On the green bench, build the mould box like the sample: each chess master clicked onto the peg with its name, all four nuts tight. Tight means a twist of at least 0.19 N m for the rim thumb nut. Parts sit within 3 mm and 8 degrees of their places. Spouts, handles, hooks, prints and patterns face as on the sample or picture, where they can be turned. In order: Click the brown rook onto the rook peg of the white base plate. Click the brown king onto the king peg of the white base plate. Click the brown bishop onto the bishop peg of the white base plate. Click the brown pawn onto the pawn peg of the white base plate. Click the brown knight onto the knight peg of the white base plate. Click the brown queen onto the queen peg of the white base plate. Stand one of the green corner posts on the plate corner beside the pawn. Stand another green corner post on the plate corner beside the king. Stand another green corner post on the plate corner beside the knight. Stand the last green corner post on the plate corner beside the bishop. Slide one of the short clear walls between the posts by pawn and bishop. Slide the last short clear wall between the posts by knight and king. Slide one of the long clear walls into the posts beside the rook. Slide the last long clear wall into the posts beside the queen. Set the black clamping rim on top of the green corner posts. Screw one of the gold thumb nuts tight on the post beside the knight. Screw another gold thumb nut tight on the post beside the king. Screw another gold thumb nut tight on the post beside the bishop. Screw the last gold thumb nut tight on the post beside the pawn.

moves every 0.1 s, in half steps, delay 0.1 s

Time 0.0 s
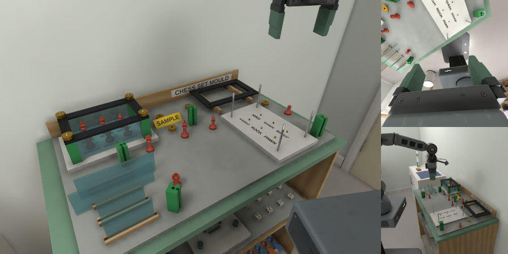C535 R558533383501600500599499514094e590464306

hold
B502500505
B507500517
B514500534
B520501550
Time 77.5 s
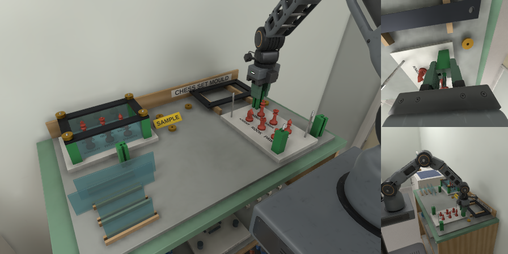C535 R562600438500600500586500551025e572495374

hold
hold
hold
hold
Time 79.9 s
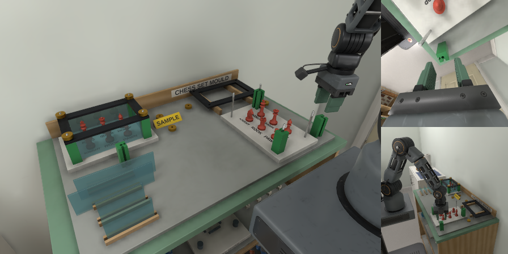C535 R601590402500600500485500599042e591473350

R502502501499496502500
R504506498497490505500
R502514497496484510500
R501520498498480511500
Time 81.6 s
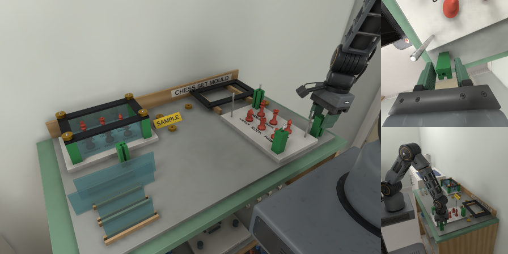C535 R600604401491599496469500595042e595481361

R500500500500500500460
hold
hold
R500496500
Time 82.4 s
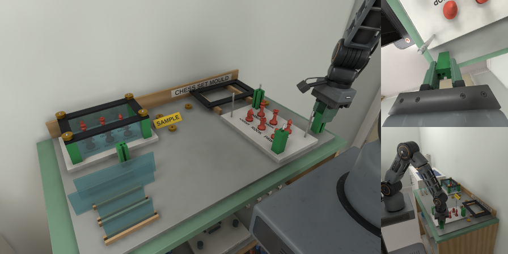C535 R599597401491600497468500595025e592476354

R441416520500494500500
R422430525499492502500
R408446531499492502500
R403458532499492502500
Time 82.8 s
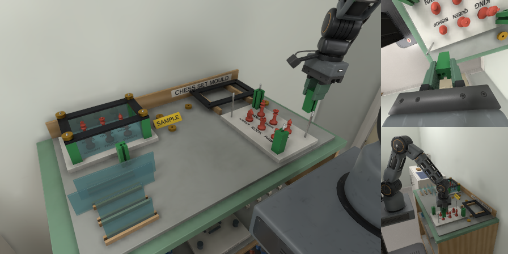C535 R585580406491600496463500593025e584471347

R399468534500490500500
R398476536500490500500
R395484537501490503500
R395488537501490503500
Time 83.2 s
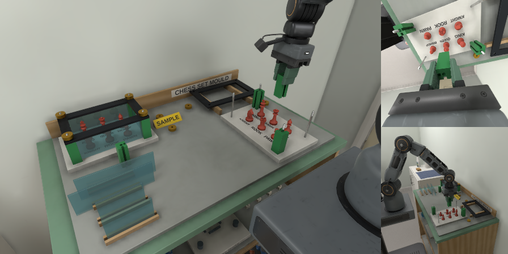C535 R563573414492600495456501590025e576472349

R396492535499492502500
R402496534499492502500
R421498526502492501500
R444500519
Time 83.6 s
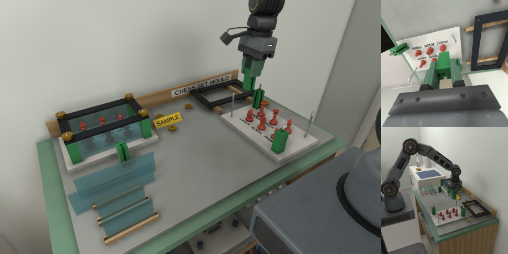C535 R542571421492599494450501587025e568478355

R470500510
R491502504499498502500
hold
R502500501500500500500
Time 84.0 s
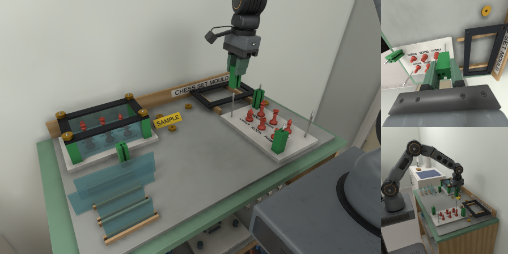C535 R536571423491599494449500586025e566479357

hold
hold
R502506501
R503512502
R503516502500502500500
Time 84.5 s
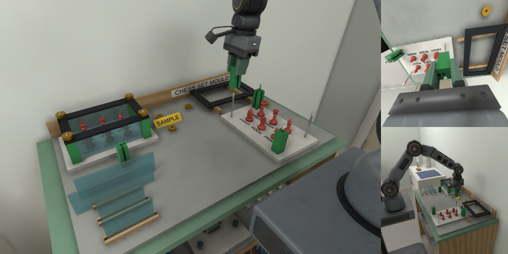C535 R536572424492599495449500586025e566479357

R502516504
R501516503
R502516501
R501518498
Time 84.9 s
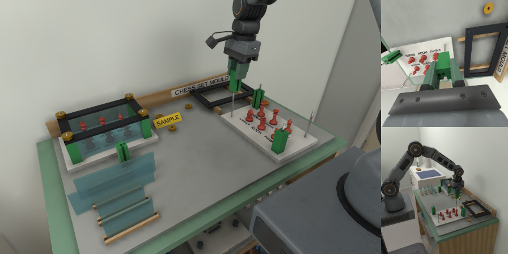C535 R537576424491599495450500586025e566481359

R500520500
R497522501
R496530500
R500532500
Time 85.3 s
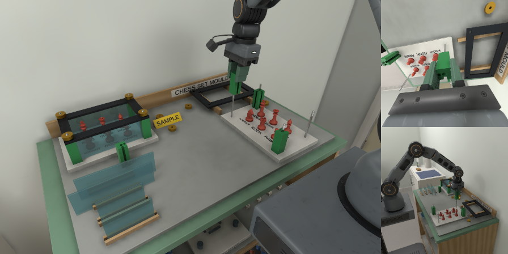C535 R537577424491599495450500586025e565481360

R502534501
hold
R500534504
R496534502
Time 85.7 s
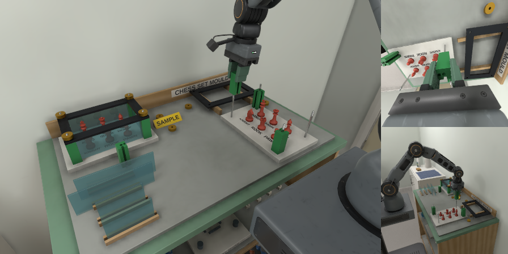C535 R537577424490599495450500586025e566482360

R496534500
R496536500
R497540501
R499540502
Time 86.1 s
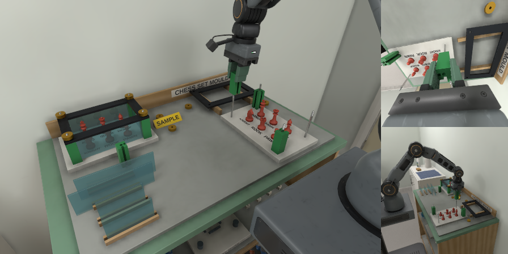C535 R537577424491599495450500586025e565482360

hold
hold
R498518499
R498500499
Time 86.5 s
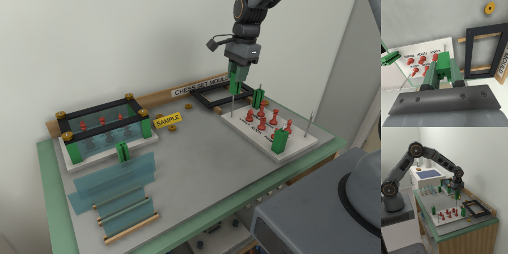C535 R537577424491599495450500586025e566481360

R498496499
R499494502
R499498502
R500502500
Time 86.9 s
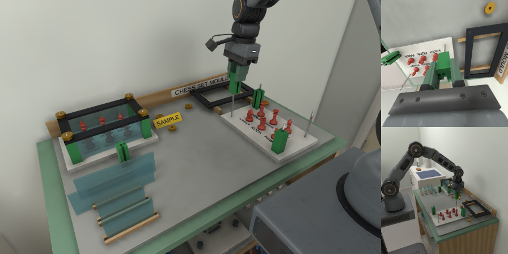C535 R537576424491600495450500586025e566481359

R500504500
R500506500
R500510500
R500512500
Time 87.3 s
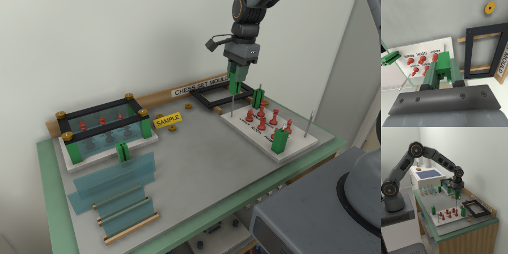C535 R537577424491599495450500586025e565481359

R500514500
hold
hold
R500504500
R500498500
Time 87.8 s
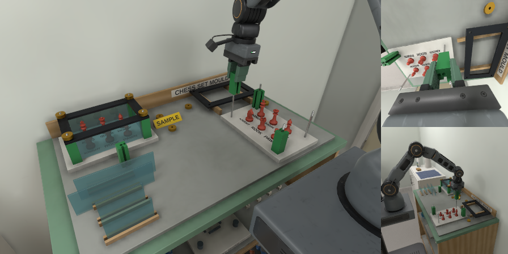C535 R537577424491599495450500586025e566481359

R498494499
hold
R498500499
R500504500
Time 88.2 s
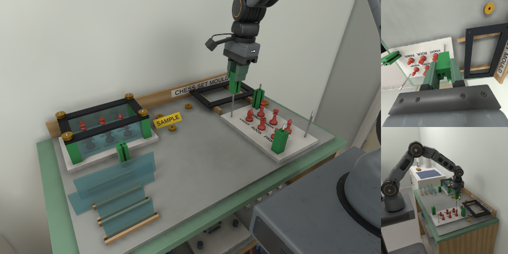C535 R536576424491600495450500586025e565481359

R500506500
R500506500
R500508500
R500510500
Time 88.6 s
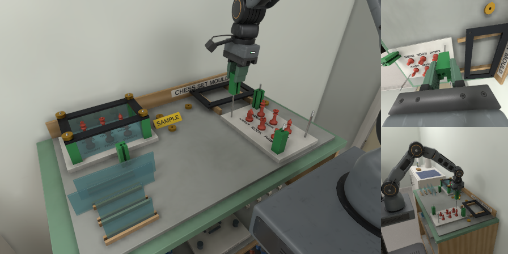C535 R536578424491599495450500586025e565481360

hold
R500502500
hold
hold
R500504500
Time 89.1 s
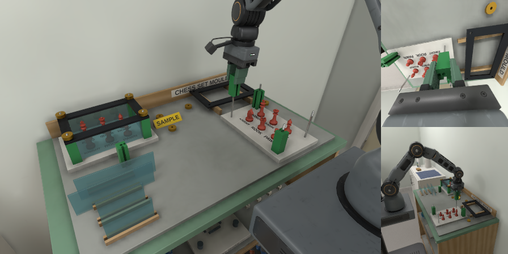C535 R536579424491599495450500586025e565482360

R500510500
R500512500
R500512500
R500512500
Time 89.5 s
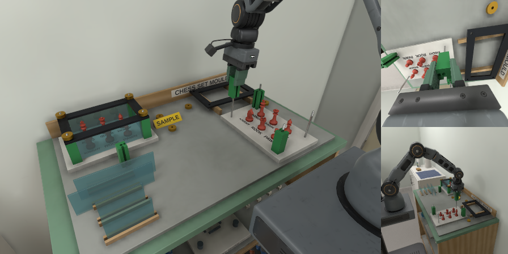C535 R536581424491599495450500586025e565483361

R500514500
hold
hold
hold
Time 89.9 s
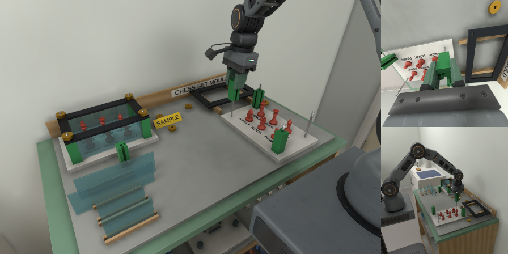C535 R536583424491599495450500586025e564483362

hold
R500518500
R500538500
R502554501
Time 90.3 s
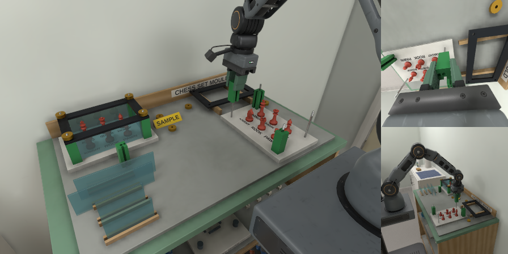C535 R536587424491599495450500586025e564485363

R502560501
R500554500
R500542500
R500528500
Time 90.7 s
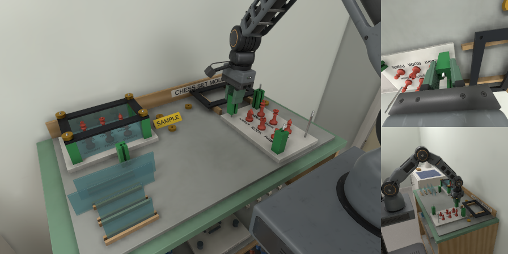C535 R536598424491599495450500586025e562490368

R500518500
R500510500
hold
hold
R500502500500500500517
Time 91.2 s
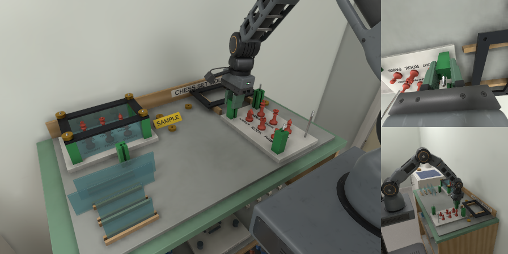C535 R536601424492600495450500586025e562492369

hold
hold
hold
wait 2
R500488500
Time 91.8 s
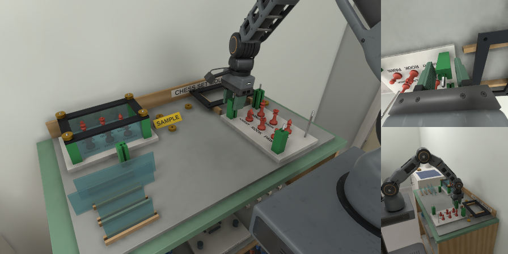C535 R536601424491600495450500586042e562492369

R500466500
R495444497
R486428489500502500500
R464438475499506497500
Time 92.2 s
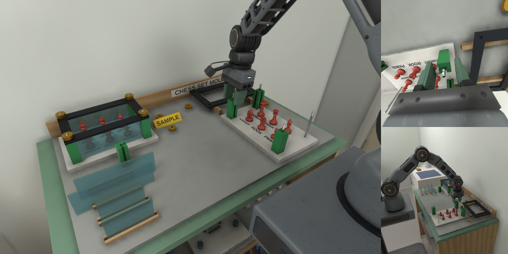C535 R535592423491600495450500587042e563486364

R436466459499508497500
R416490449499510497500
R411498446499512497500
R412500444501512498500
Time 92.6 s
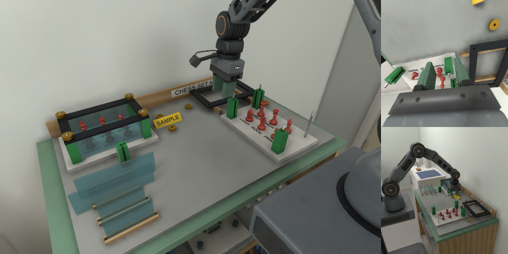C535 R521585414493600496456501590042e556483357

R414500445501512498500
R414500445499512497500
R412500444499512497500
R412500444501512498500
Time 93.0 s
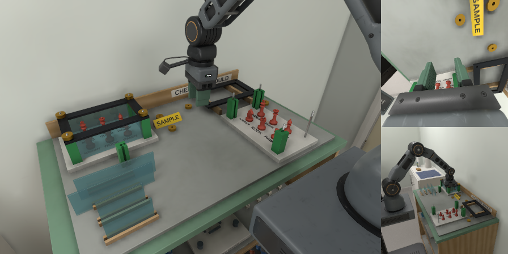C535 R501585402495600497464501593042e547484352

R414500445501512498500
R414500445501512498500
R414500445501510498500
R414500445499510497500
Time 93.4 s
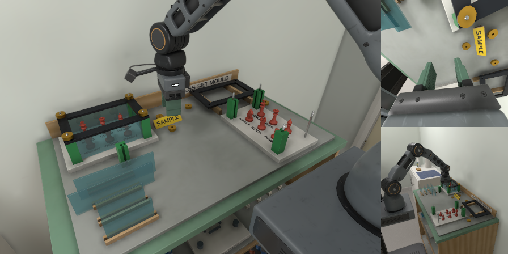C535 R482585390497600498473501596042e537488347

R412500444499512497500
R414504445501512498500
R417508447501512498500
R432516458501510498500
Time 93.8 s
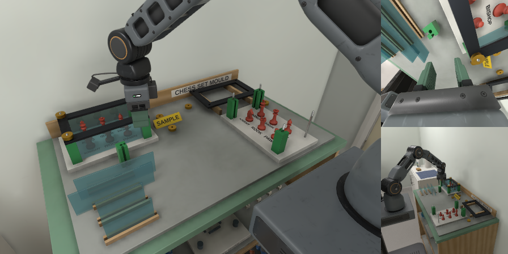C535 R463586378500600499482501598042e527495342

R454524472
R474522484500502500500
hold
R498502499
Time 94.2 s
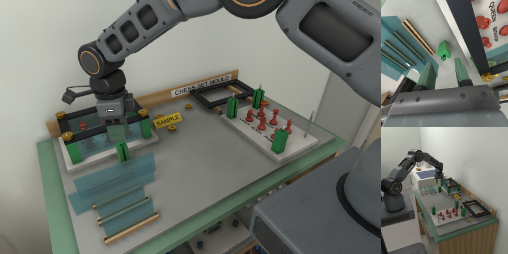C535 R454590373501600500486500599042e522501340

hold
hold
R502502501500492500500
R503504502500484500500
